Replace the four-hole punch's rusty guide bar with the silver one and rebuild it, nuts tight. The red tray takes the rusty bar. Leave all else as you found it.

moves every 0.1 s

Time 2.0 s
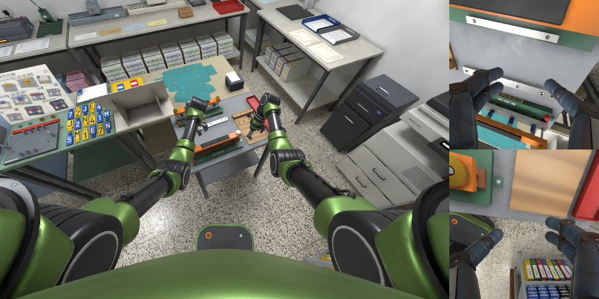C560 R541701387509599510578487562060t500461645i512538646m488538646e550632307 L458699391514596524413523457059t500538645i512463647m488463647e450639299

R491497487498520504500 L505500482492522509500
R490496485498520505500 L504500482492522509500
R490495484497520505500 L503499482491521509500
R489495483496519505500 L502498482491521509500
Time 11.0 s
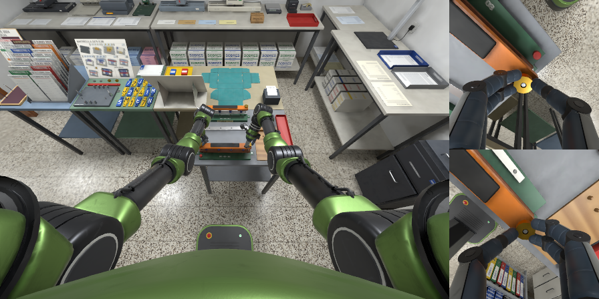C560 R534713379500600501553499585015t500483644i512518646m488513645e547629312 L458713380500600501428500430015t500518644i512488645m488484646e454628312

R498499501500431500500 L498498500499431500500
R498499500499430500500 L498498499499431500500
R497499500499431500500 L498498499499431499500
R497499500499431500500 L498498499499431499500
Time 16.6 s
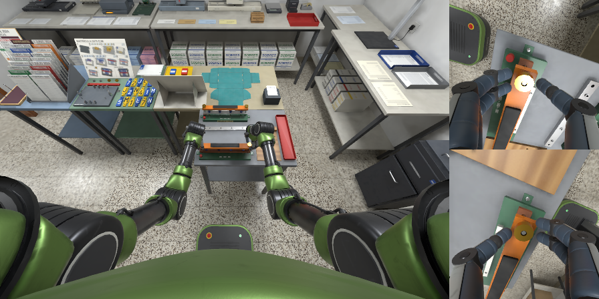C560 R534713378500600499540499408034t500474645i512525647m488525647e548652277 L458713379500600499484501599034t500526645i512475647m488475646e446652278

hold
R500499500 L500499500
hold
hold
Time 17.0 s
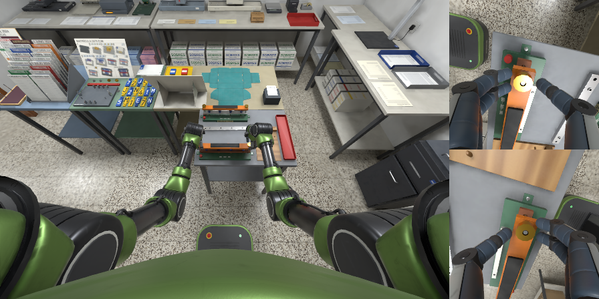C560 R534713379500600500535500406034t500474645i512525647m488525647e547653276 L458713379500600500489500599034t500526645i512475647m488475646e446653276

Rt500505500i500494500m500494500 Lt500495500i500505500m500504500
hold
Rt500505500i500494500m500494500 Li500505500
Rt500505500i500494500m500494500 Lt500495500i500505500m500504500
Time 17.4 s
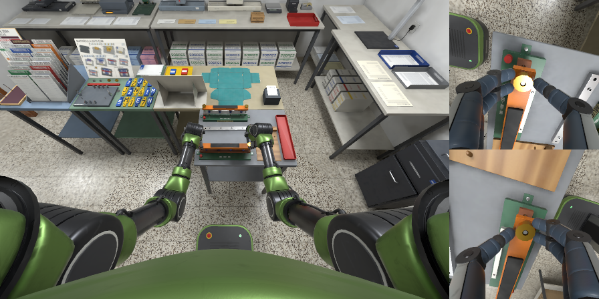C560 R534713379500600500535500406023t500479645i512520647m488519647e548653276 L458713379500600500489500599025t500521645i512480647m488478646e446653276

Rt500505500i500494500m500494500 Lt500496500i500505500m500504500
Rt500505500i500499499m500494499 Lt500501500i500505500m500504500
Rt500505498i500495498m500495498 Lt500501500i500506500m500504501
Rt500510495i500490496m500491496 Lt500499499i500501499m500499500
Rt500512495i500488496m500491496 Lt500492498i500504498m500503499
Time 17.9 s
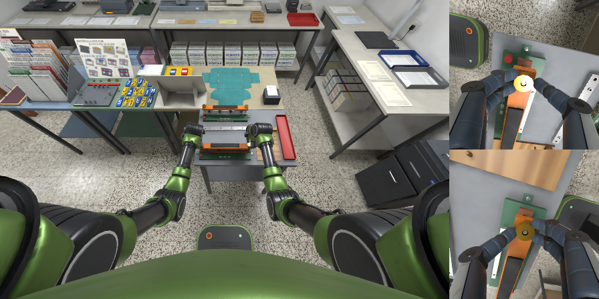C560 R534713379500600500535500406019t500481645i512518647m488517647e548653276 L458713379500600500489500599022t500521646i512483647m488482647e446653276

Rt500511496i500490497 Lt500486495i500508496m500507497
Ri500490497 Lt500482493i500512495m500512495
Rm500491497 Lt500484494i500513496m500511496
R500499499500490500500 L500499498500491500500m500511496
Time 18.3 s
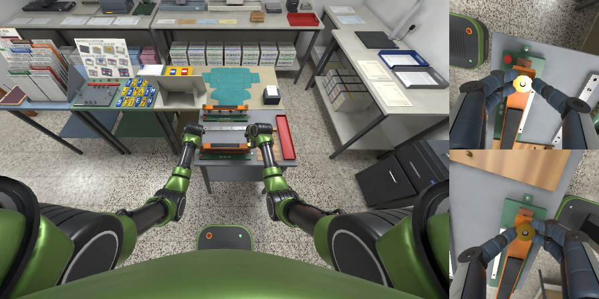C560 R534713378500600500535500406018t500482645i512518647m488516647e548653276 L458713379500600500489500599018t500518645i512484646m488482646e446653276

R500499498500470500500 L501499498500470500500i500512496
R500499498500449500500 L501499498500449500500
R500499499500435500500 L500499498500435501500
R500499499500429501500t500512495i500489496 L500499498500429501500
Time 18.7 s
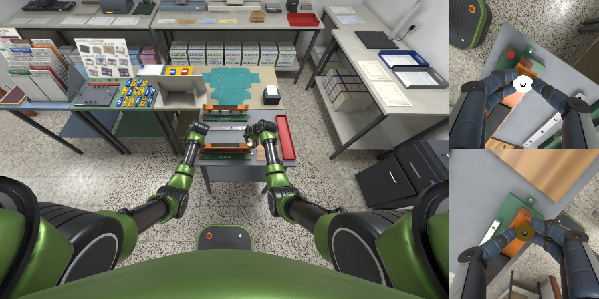C560 R534713378502600499572498430018t500482645i512517647m488516646e549651280 L458713379501600499448501585018t500518645i512485646m488483646e448651279

R500499499500427502500t500514495i500487496m500490496 L500499498500426501500
R500498499500426502500t500515494i500486495m500488496 L500499499500425501500
R500498499500425502500 L501498499500425502500
R500498499500425501500 L501498499499425502500
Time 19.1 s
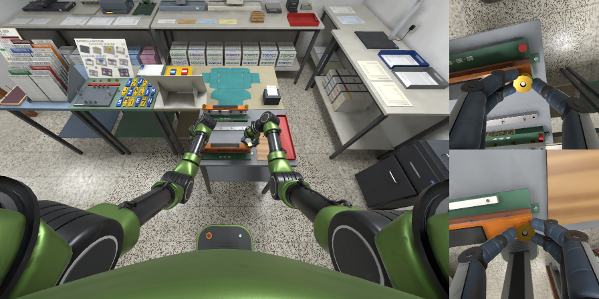C560 R534713378501600501600499505017t500482645i512517647m488515646e551644293 L458713379502600500402501520018t500518645i512485646m488483646e453644292

R500498499499426501500i500487495 L501498499499426501500
R500498499499426500500 L500498499499426501500
R500498499499426500500 L500498499499426501500
R500498499499426500500 L500498499499425500500
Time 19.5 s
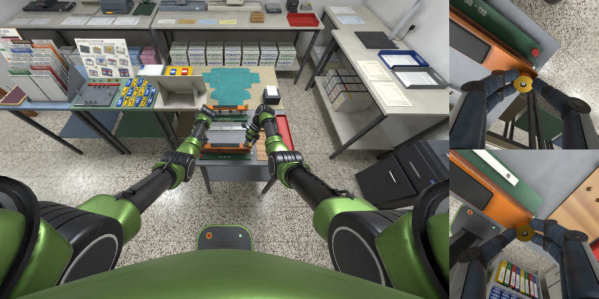C560 R534713378500600502564499577017t500482645i512516646m488515646e548632308 L458713379500600501419501442018t500519645i512485646m488483646e454632308

R500498499499426499500 L500498499499425500500
R500498499499425499500 L500498499499425500500
R500498499499425499500 L500498499499425499500
R500498499499425499500 L500498499499425499500
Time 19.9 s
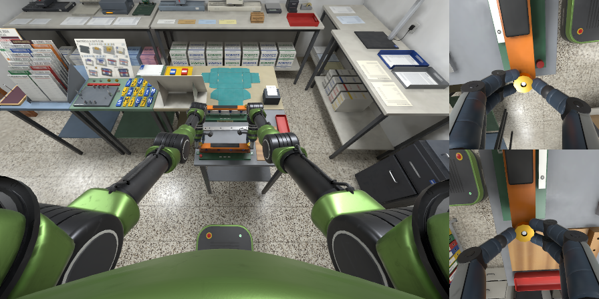C560 R534713379499600501487499599017t500481645i512516646m488514646e542621317 L458713379499600501488501401018t500519645i512485646m488483646e450622318

R500498499500425498500i500489496m500490496 L500498499499425499500
R500498499501426498500 L500498499499426499500
R500498499501426498500 L500498499500426499500
R500498499501426498500 L499498499500425499500
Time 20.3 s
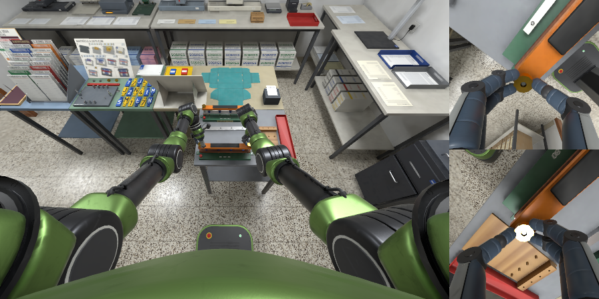C560 R534713378498600500425499566017t500481645i512515646m488514646e537632307 L458713379499600500557501418017t500519645i512485646m488483646e443631309

R500498499501425498500 L499498499501425499500
R500498500501425499500 L500498499501425498500
R500498500501425499500 L500498499501425498500
R500498500502425499500 L500498499501425498500
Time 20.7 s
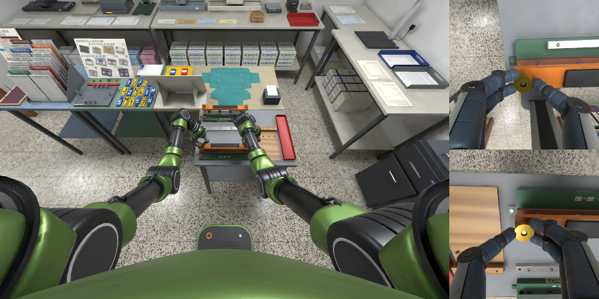C560 R534713378498600498402498479017t500481645i512516646m488514646e538644292 L458713379499600499600501497018t500519645i512485646m488483646e440644294

R500498500502425499500 L500499499501425499500
R500498500503426500500 L500499498501426500500
R500498500503427500500 L500499498501427500500
R500498500503435500500 L500498499502435499500
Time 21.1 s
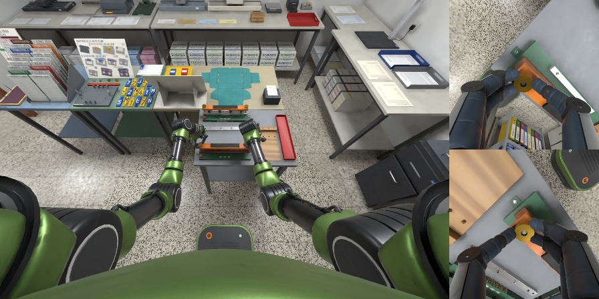C560 R534713378499600497450497414017t500481645i512516646m488514646e543651279 L458713379499600498570502571018t500519645i512485646m488483646e442651281

R500498500503455500500 L500498499502455499500
hold
hold
L500499499501497500500
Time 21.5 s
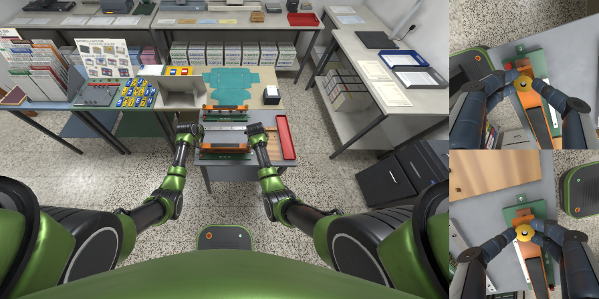C560 R534713378500600499486499401017t500482645i512516646m488515646e545653275 L458713379501600500538500592018t500519645i512485646m488483646e443653277

hold
hold
R500498499500501500500i500489496m500490496 L501498498500501500500t500486495i500509497m500510497
R500498499500504500500t500506498i500495499m500495499 L501499498500504500500t500494498i500504499m500504499
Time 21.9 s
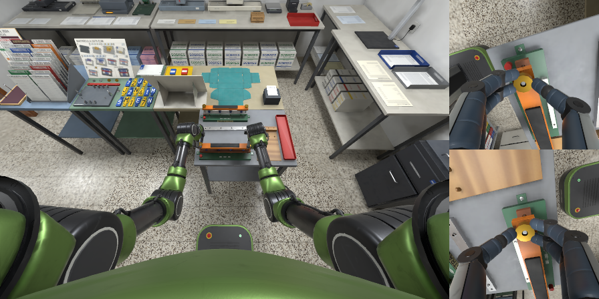C560 R534713378500600500487500401017t500482645i512516646m488515646e545653275 L458713379500600500537500593018t500519645i512485646m488483646e443653276

R500498499500508500500t500499500i500501500m500501500 L501499498500508500500t500501500i500499500m500499500
R500498499501516500500t500498500i500502500m500502500 L500499498500516500500t500502500i500499500m500498500
R500499499500533500500t500497500i500502500m500503500 L500499498500533500500t500503500i500498500m500497500
R500499498500551500500t500496500i500503500m500503500 L500499498500551500500t500503500i500497500m500496500
